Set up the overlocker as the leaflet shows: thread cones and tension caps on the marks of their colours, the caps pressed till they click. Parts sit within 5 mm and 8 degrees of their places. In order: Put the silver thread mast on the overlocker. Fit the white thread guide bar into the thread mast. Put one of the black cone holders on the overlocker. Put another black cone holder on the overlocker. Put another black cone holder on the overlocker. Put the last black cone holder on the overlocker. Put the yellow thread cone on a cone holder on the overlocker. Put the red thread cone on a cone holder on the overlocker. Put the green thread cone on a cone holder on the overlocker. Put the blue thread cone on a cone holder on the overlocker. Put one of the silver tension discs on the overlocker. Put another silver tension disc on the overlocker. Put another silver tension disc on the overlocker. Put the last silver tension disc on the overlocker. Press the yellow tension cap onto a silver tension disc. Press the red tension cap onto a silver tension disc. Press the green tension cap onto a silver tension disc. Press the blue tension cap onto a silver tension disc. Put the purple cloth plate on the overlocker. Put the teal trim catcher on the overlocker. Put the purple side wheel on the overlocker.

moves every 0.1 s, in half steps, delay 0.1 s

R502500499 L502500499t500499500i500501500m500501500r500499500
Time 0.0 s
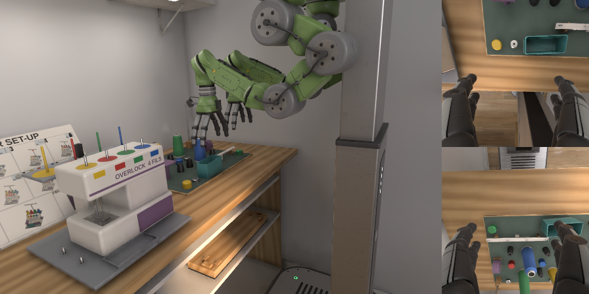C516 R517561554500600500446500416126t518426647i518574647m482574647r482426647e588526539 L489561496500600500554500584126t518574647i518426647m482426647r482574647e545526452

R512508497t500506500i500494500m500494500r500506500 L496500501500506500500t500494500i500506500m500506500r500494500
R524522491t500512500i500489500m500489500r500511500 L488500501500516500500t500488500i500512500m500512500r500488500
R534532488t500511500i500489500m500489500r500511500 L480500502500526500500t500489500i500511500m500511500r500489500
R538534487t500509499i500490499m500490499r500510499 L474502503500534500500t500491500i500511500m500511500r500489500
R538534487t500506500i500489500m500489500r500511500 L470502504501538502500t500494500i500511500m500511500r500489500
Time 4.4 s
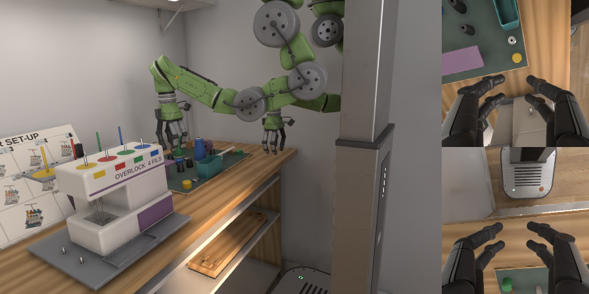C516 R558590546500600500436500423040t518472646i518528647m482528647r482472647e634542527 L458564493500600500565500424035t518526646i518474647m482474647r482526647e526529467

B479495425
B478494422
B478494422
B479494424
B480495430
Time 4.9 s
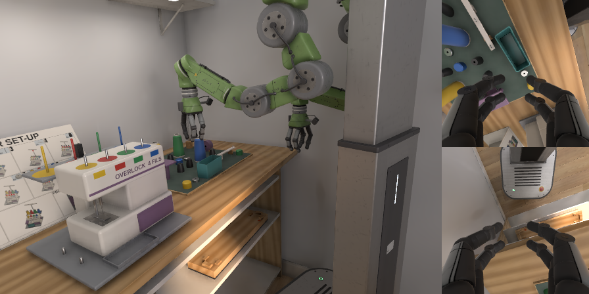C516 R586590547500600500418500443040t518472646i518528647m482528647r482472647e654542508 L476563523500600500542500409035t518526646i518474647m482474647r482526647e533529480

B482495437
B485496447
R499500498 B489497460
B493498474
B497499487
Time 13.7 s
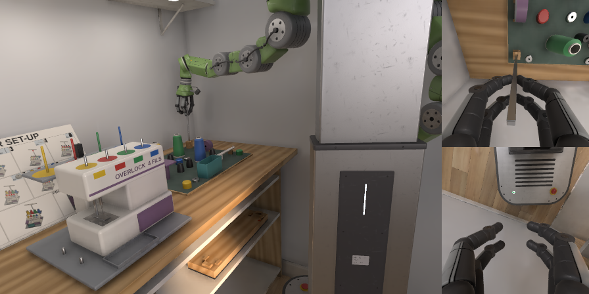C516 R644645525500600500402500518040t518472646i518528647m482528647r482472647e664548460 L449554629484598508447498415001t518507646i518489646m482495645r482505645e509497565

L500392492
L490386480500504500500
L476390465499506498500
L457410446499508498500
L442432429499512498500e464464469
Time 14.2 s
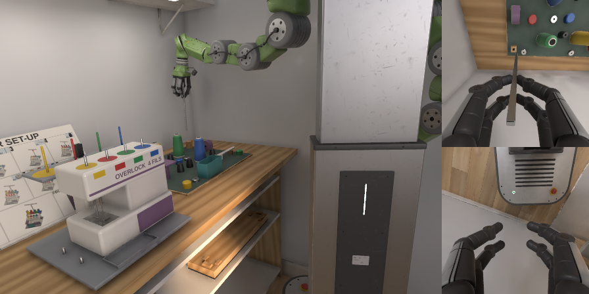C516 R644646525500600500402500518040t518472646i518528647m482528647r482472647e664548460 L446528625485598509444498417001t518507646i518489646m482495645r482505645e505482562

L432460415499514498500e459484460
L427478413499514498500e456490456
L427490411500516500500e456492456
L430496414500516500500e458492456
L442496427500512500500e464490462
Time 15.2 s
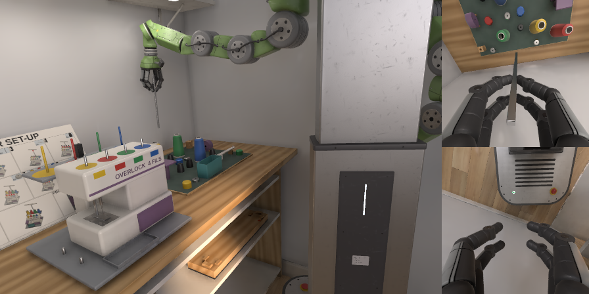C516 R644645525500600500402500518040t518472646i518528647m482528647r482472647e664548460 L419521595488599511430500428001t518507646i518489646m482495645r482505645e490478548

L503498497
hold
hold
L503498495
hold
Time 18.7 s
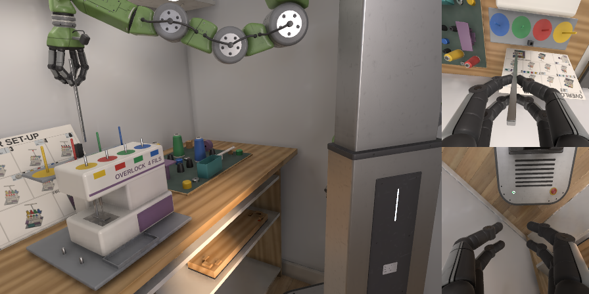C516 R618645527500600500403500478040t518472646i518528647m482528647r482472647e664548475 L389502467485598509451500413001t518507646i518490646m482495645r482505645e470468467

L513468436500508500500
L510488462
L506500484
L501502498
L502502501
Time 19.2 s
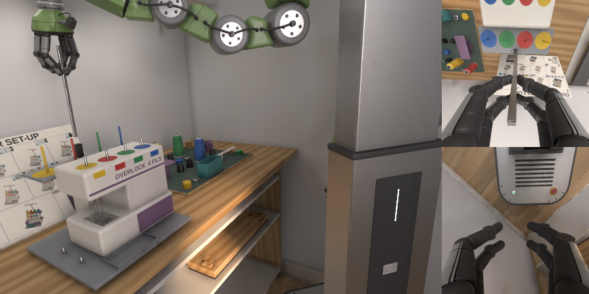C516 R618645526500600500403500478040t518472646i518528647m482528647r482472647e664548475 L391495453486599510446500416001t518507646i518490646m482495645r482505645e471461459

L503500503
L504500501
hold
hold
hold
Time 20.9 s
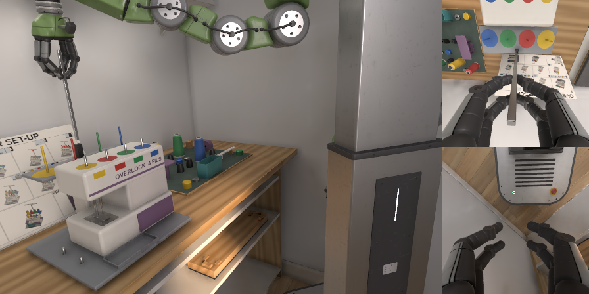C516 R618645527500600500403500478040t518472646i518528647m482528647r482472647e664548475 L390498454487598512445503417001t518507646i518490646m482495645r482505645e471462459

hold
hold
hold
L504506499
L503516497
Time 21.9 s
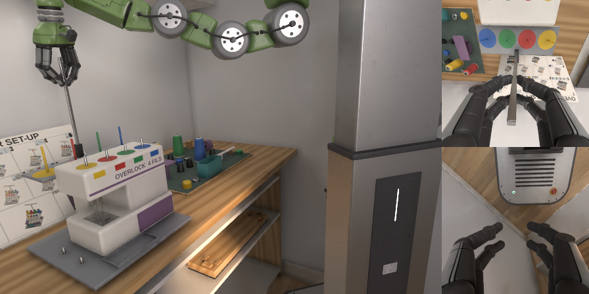C516 R618645527500600500403500478040t518472646i518528647m482528647r482472647e664548475 L390502453487598512445503416001t518507646i518490646m482495645r482505645e470467458

hold
L504502501
L502514501
L502528501
L504534501
L504534499
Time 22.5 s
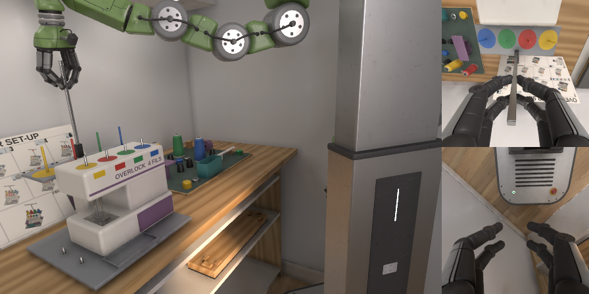C516 R618645527500600500403500478040t518472646i518528647m482528647r482472647e664548475 L390506453487598512445503417001t518507646i518490646m482495645r482505645e470472459

L504524499
L504516501
L504506501
hold
hold
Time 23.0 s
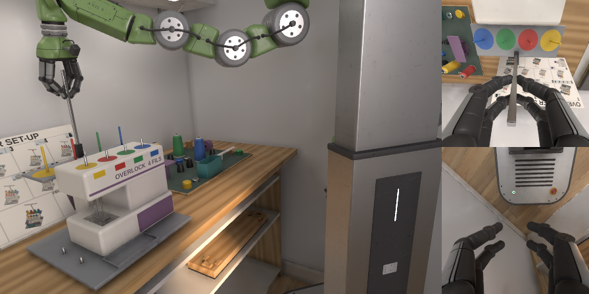C516 R619645527500600500403500478040t518472646i518528647m482528647r482472647e664548475 L391511453486598512445502416001t518507646i518490646m482495645r482505645e471475459

hold
Lt500480489i500532480m500527483r500473483
Lt500493497i500512495m500510495r500490495
Lt500501500i500500501m500499500r500501500
Lt500501500i500499500
Lt500501500i500498500m500499500r500501500
Lt500502499i500498499m500499499r500501499
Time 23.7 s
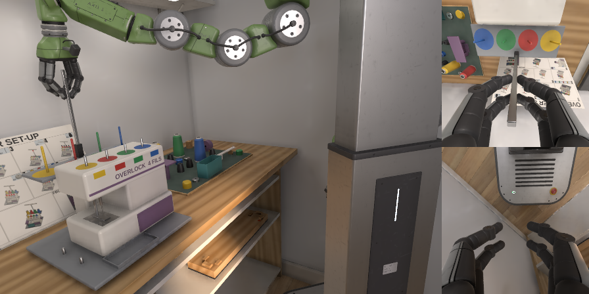C516 R618645527500600500403500478040t518472646i518528647m482528647r482472647e664548475 L390511453487598512445503416006t518509647i518488647m482493645r482507645e471475459

Lt500506500i500495500m500494500r500506500
Lt500512500i500489500m500488501r500512501
Lt500515500i500485500m500482501r500518501
Lt500511500i500490500m500486501r500514501
hold
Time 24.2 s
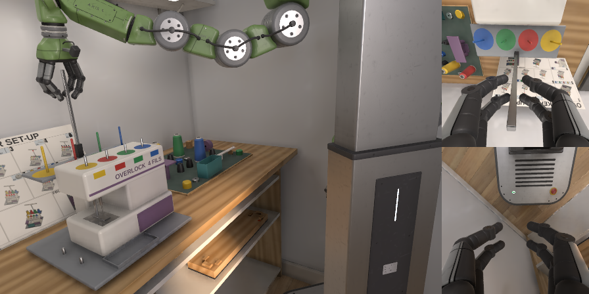C516 R618645527500600500403500478040t518472646i518528647m482528647r482472647e664548475 L390512453487598512445503416032t518523646i518475647m482479646r482521646e471476459

Li500499500
Lm500498500r500502500
hold
L502494499
L504470499
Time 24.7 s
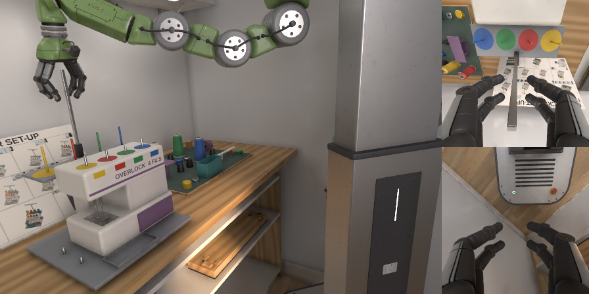C516 R618645527500600500403500478040t518472646i518528647m482528647r482472647e664548475 L390511453487598512445503416038t518527646i518473647m482473646r482527646e470475459

L504440501
L504408501
L505394505
L514394521497506503500
L524414541494514508500
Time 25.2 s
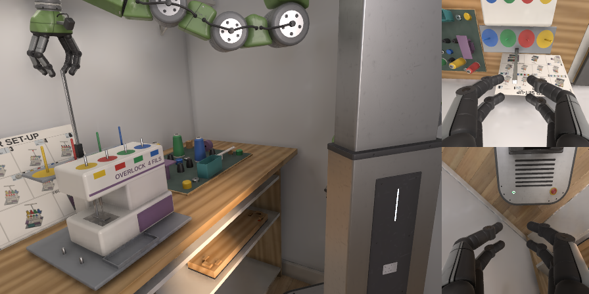C516 R618645527500600500403500478040t518472646i518528647m482528647r482472647e663548475 L391490455486598512444502417038t518527646i518473647m482473646r482527646e471455460

Re501498502 L529466556492518509500e518524534
L533516563492520509500
L534548569490524509500
L538558576488526510500
L545566583488528510500
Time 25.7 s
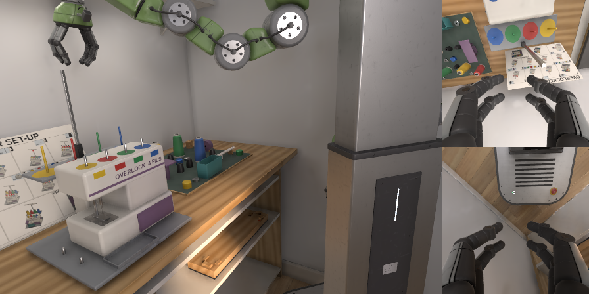C516 R618645527500600500403500478040t518472646i518528647m482528647r482472647e664548475 L397490469479597507431490428038t518527646i518473647m482473646r482527646e477465467

L548568588486530508500
Re500498500 L548568588486530508500e552576552
Re501496502 L548570586484530509500e557566548
L549570586483528507500
L553568583483528505500
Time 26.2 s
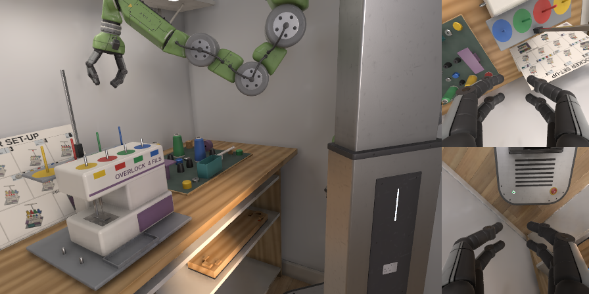C516 R618645527500600500403500478040t518472646i518528647m482528647r482472647e663547475 L410510493470595500416474452038t518527646i518473647m482473646r482527646e492492483

L555568582485528504500
L558568579482528503500
L562564578482528501500
L565564575481526499500
L567564573483526499500
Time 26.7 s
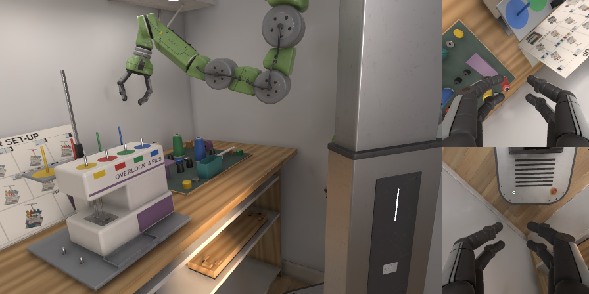C516 R618645527500600500403500478040t518472646i518528647m482528647r482472647e663547475 L423525512466594493409466477038t518527646i518473647m482473646r482527646e503506491

L570562569482526497500
L574562568480524497500
L577560565480524495500
L578560563481524493500
L580558560483524490500
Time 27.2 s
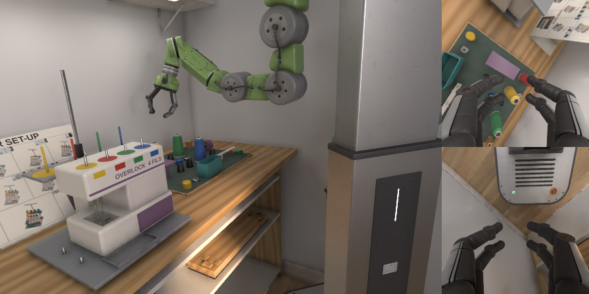C516 R618645527500600500403500478040t518472646i518528647m482528647r482472647e663547475 L443543531466593484406466506038t518527646i518473647m482473646r482527646e518520498

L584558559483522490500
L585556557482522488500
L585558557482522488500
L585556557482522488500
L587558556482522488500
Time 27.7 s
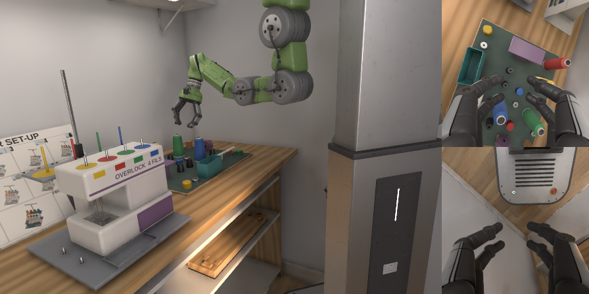C516 R619645527500600500403500478040t518472646i518528647m482528647r482472647e663547475 L465558546470592475407478530038t518527646i518473647m482473646r482527646e528523503

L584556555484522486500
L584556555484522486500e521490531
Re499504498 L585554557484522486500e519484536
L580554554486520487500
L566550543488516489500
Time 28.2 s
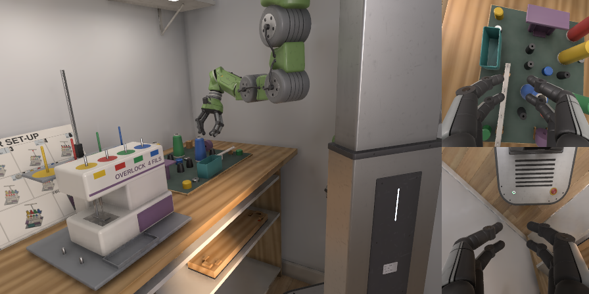C516 R619646527500600500403500478040t518472646i518528647m482528647r482472647e663547475 L485572560474590466413493548038t518527646i518473647m482473646r482527646e532522510

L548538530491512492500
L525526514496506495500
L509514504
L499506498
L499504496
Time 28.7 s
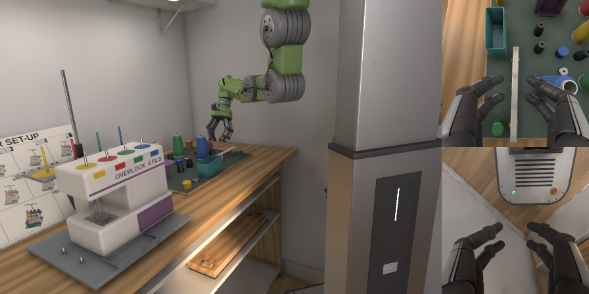C516 R619646527500600500403500478040t518472646i518528647m482528647r482472647e664548475 L493580565476590463416500554038t518527646i518473647m482473646r482527646e534522516

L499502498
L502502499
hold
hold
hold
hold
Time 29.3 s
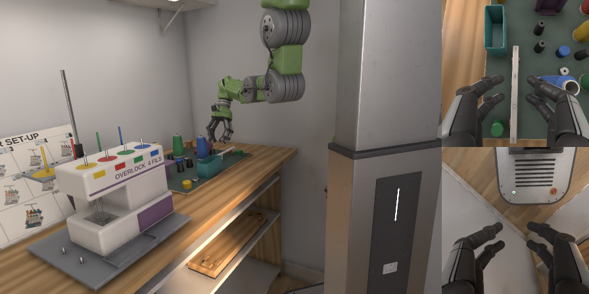C516 R619646527500600500403500478040t518472646i518528647m482528647r482472647e664548475 L493580565476590463416500554038t518527646i518473647m482473646r482527646e534523516

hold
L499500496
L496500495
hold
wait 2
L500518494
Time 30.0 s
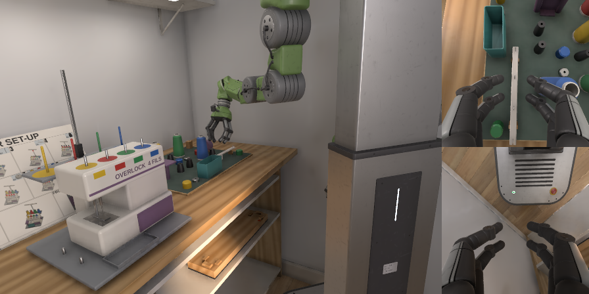C516 R619646527500600500403500478040t518472646i518528647m482528647r482472647e664548475 L492581565476590463416500554038t518527646i518473647m482473646r482527646e534523515

L497538490499502498500
L497552490
L497554497
L499558498
L502554499
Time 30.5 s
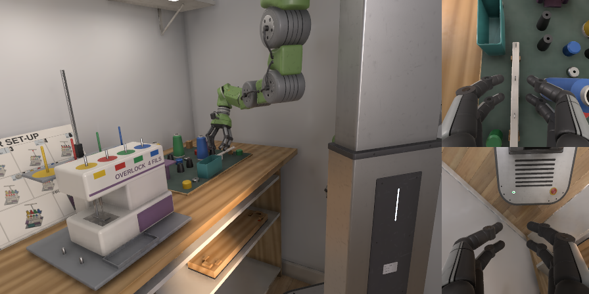C516 R619645527500600500403500478040t518472646i518528647m482528647r482472647e664548475 L492590564477590463416501555038t518527646i518473647m482473646r482527646e534528515

L502542499
L501530498
L501514498
hold
hold
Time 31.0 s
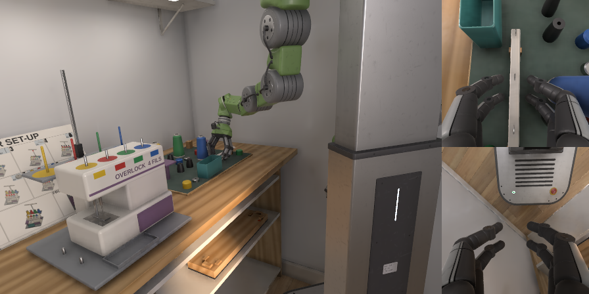C516 R619645527500600500403500478040t518472646i518528647m482528647r482472647e664548475 L492600564476590463416500555038t518527646i518473647m482473646r482527646e534531515

Lm500500501r500500501
Lt500498500i500503500m500502501r500498501
Lt500495500i500505500m500504500r500496500
Li500505500m500505500r500495500
Lt500496500i500505500m500506500
Lt500496500i500505500r500495500
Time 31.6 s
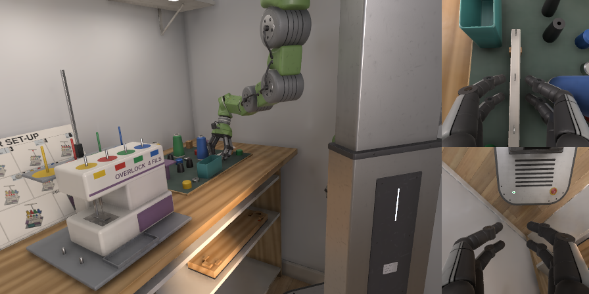C516 R619646527500600500403500478040t518472646i518528647m482528647r482472647e663548475 L492600564476590463416500555030t518523646i518477647m482474647r482526647e534531515

Lt500496500i500505500m500506500r500495500
Lt500496500i500505500m500506499r500495500
Lt500496500i500505500m500507499r500495500
Lt500496500i500505500r500495500
Lt500496500i500505500r500495500
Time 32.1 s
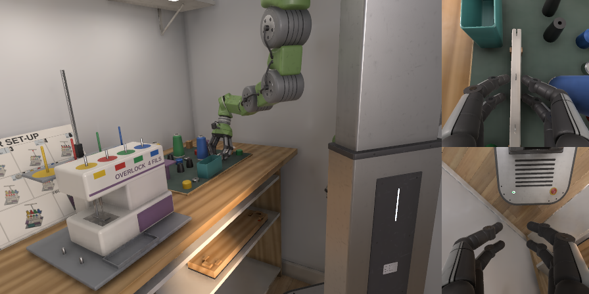C516 R619646527500600500403500478040t518472646i518528647m482528647r482472647e663548475 L492600564477590463416501555016t518516646i518484647m482476647r482519647e534531516

Lt500501500i500501500m500506500r500495500
Lt500501500i500500499m500505500r500495500
Lm500505500r500494500
Lm500505500
Lm500501500r500498499
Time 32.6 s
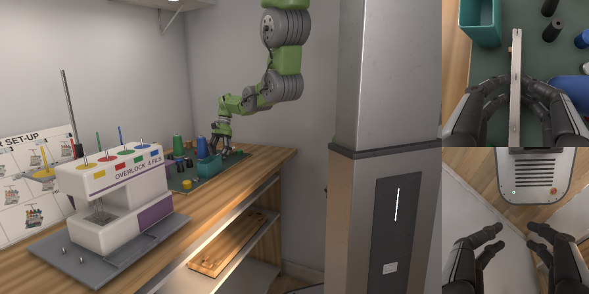C516 R619646527500600500403500478040t518472646i518528647m482528647r482472647e664548475 L492600564476590464416500555016t518516647i518484646m482485647r482516648e534531515

Lt500489495i500515494m500515493r500483492
Lt500479490i500529485m500529484r500469483
Lt500473485i500537477m500537476r500460475
L503498497t500474486i500536478m500536478
L501474498
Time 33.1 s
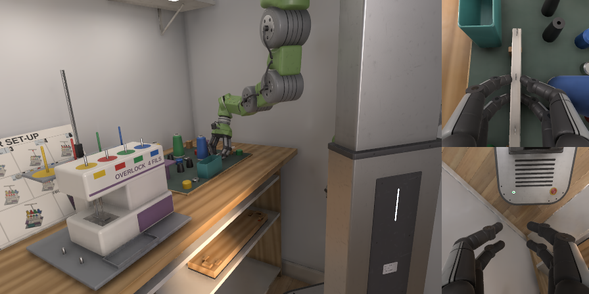C516 R619646527500600500403500478040t518472646i518528647m482528647r482472647e663548475 L492600564476590464416500555011t518514646i518487645m482487645r482514646e534532515

L499444496t500477488i500532481m500532481r500466480
L489414491501500502500t500481491i500527486m500527486r500471485
L478400481t500479489i500531483m500531483r500467482
L460400470501500504500t500476488i500534480m500534480r500464479
L444410458501500504500t500475486i500536478m500536478r500462476
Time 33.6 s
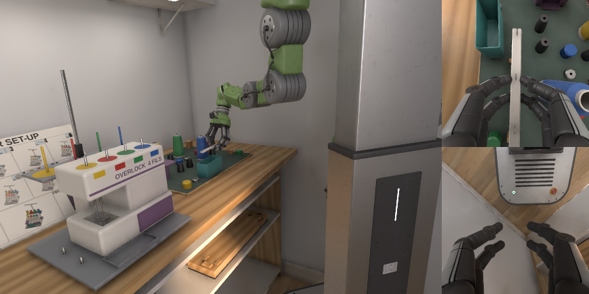C516 R619645527500600500403500478040t518472646i518528647m482528647r482472647e664548475 L489582562475590464417499555010t518514645i518487645m482487645r482513646e533525512

L434422450500500506500
L426428446500500506500r500463477
L424430445500502506500
L424432445502502508500
L424432445502502508500
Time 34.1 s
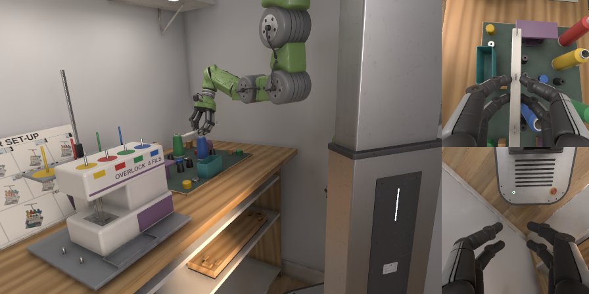C516 R618645527500600500403500478040t518472646i518528647m482528647r482472647e663548475 L471563549470589466417494556010t518513645i518487645m482487645r482513646e529521505

L426432444502500508500t500477488i500532481m500532481r500466480
L426430446500502508500t500479489i500531482m500531483r500467481
L428430444500502508500t500477489i500533481m500532482r500466480
L429430441t500480490i500529484m500529484r500469483
L433430440502500506500t500482492i500526487m500526487r500472486
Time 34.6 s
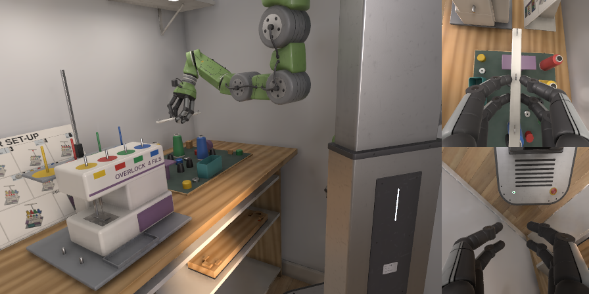C516 R618645527500600500403500478040t518472646i518528647m482528647r482472647e663548475 L451545535465588468419488557010t518514645i518487645m482487645r482513646e521517502

L437428439
L440426436501500504500t500480490i500529484m500529485r500469483
L441426434t500481491i500528485m500527486r500470484
L445426431t500482492i500526487m500526488r500472486
L449424429
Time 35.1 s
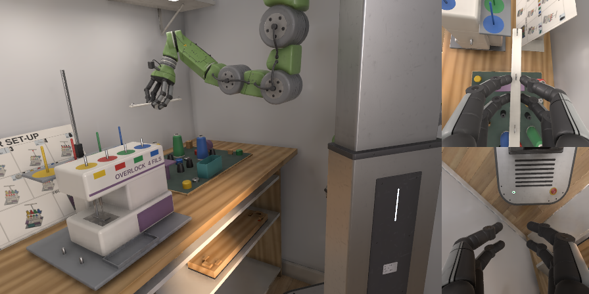C516 R618645527500600500403500478040t518472646i518528647m482528647r482472647e663548475 L434527519463588469419486557011t518514646i518487645m482487646r482513646e511509499

Re498500501 L452424426498500501500m500526487e465448479
L458424425498500499500
L462422424t500481490i500528485m500528485r500471484
L465422423499500496500t500482491i500526486m500526486r500472485
L467422420499498496500r500472486
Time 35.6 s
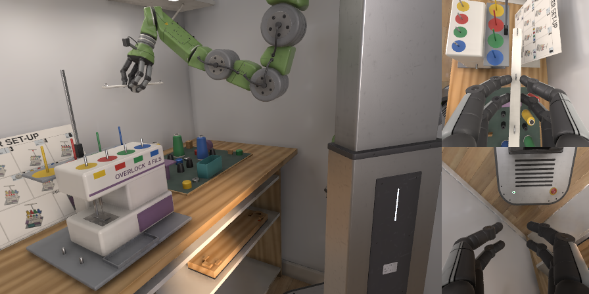C516 R618646527500600500403500478040t518472646i518528647m482528647r482472647e663548475 L422508500465588468419488557011t518514646i518487645m482487646r482513646e501495493

L469422420496498495500m500526487
L473422418496498495500
L474422418496498495500t500479490i500530484m500529484r500469483
L474422418496500495500t500477488i500533481m500533481r500465480
L474422418496500495500t500480490i500530484m500529484r500469483
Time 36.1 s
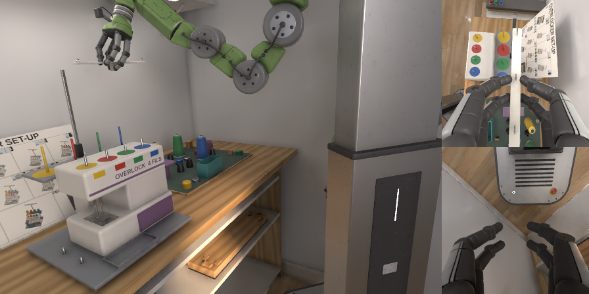C516 R618645527500600500403500478040t518472646i518528647m482528647r482472647e663548475 L413489479471589466417494555011t518514646i518487645m482487646r482513646e491476486

L475426420498498494500t500477488i500533480m500533481r500466480
L477454426498498494500t500475486i500536477m500536478r500463477
L479484433497500497500
L487522460498500499500
L496540487
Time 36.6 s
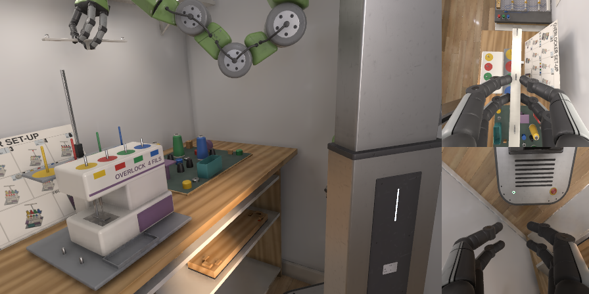C516 R618645527500600500403500478040t518472646i518528647m482528647r482472647e663548475 L407478460477590464416500555010t518513645i518487645m482487646r482513646e483467478

L502536501t500480491i500529484m500529485r500470484
L505516503t500483492i500526486m500526487r500473486
L504504501
L504502499
hold
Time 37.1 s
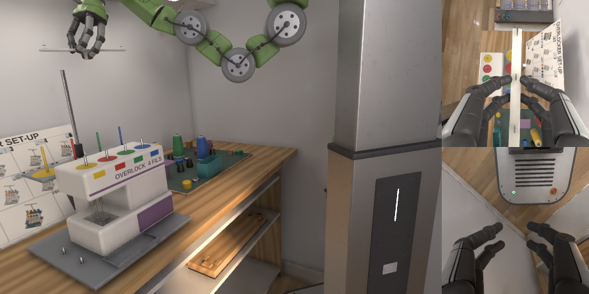C516 R618645527500600500403500478040t518472646i518528647m482528647r482472647e663548475 L406484460476590463416500555011t518514646i518487645m482487646r482513646e484472478

hold
L502500499
hold
hold
hold
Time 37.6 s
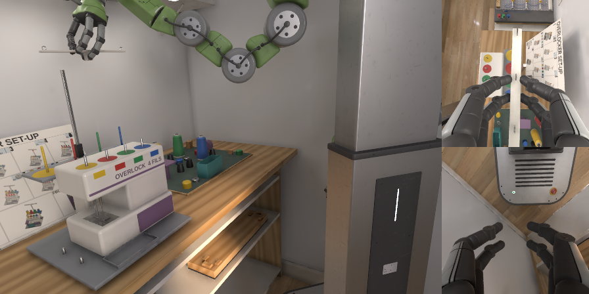C516 R618645527500600500403500478040t518472646i518528647m482528647r482472647e663548475 L406485460476590463416500555011t518514646i518487645m482487646r482513646e484473478

L504498499
hold
L506498500
hold
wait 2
L487498483
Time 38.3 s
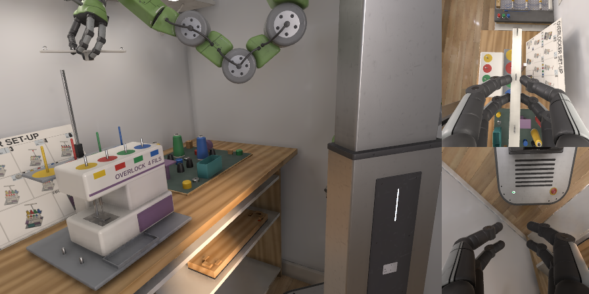C516 R618645527500600500403500478040t518472646i518528647m482528647r482472647e663548475 L407485460476590463416500555011t518514646i518487645m482487646r482513646e484473478

L468500468
L451502454500498500500t500481491i500528485m500528486r500471485
L444502449t500478489i500532482m500531483r500467482
L452500456t500476487i500535479m500534480r500464479
L468500468499500504500t500475486i500536477m500536478r500463477
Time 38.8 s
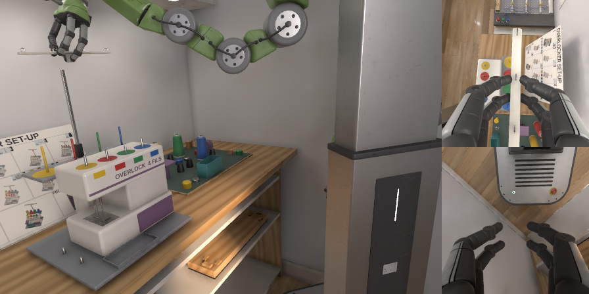C516 R618645527500600500403500478040t518472646i518528647m482528647r482472647e663548475 L395485450478590463416501554010t518513646i518487645m482487646r482513646e474470473

L487502483
L498506494
L502508499t500477488i500533480m500533481r500466480
L502510501t500483492i500527486m500526487r500473486
L502510499
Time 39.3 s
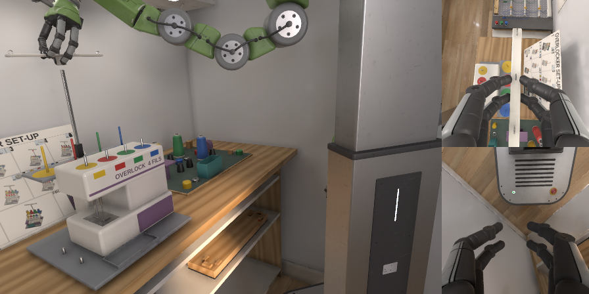C516 R619645527500600500403500478040t518472646i518528647m482528647r482472647e663548475 L392487448476590463416500554010t518513645i518487645m482487646r482513646e473472472

L502508499
L504504499
hold
hold
hold
L502502499
